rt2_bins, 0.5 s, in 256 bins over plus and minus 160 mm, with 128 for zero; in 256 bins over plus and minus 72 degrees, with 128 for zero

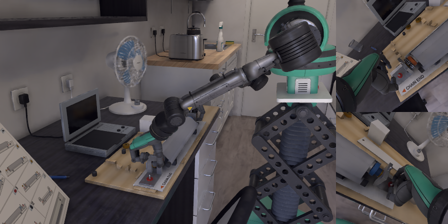R 423 40 23, 0 2 -100, 100 2 0, 6, tips 18 32 107, 18 61 108, 6 44 65, -10 41 58, -22 41 52. L 418 571 72, -3 -2 -100, -99 16 3, 16, tips 17 -25 107, 17 -69 108, 6 -43 74, -10 -40 66, -22 -39 60. Base. Camera 98 1270 511, 33 -89 -33, -94 -34 0

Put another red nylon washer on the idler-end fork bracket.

0 128 128 126 128 128 128 238 128 125 129 127 131 129 128 128 128 128 128 128 128 128 128 128 128 128 128 128 128 213 128 128 128 128 128 128 128 128 128 128 128 128 128 128 128 128 128 128
